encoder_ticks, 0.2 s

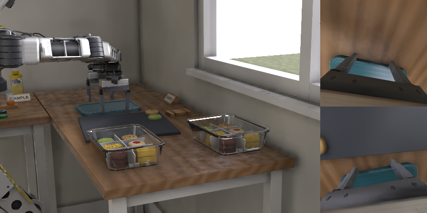R joints 86 -10 -106 45 -82 77 -27, 516 67 810, 0 0 -100, -99 15 0, 93. L joints 78 40 -86 65 84 -83 -73, 550 294 809, 0 0 -100, 99 -15 0, 93. Torso joints 353. Base. Camera -290 -1747 1268, 48 85 -22, 87 -49 -3
3030,1933,842,2563,1120,2919,1745,93,2936,2505,1064,2793,2998,1107,1219,93,353,0,0,2048

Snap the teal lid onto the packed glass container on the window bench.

3007,1912,836,2524,1114,2907,1732,93,2918,2497,1063,2788,2989,1126,1223,93,353,0,0,2048
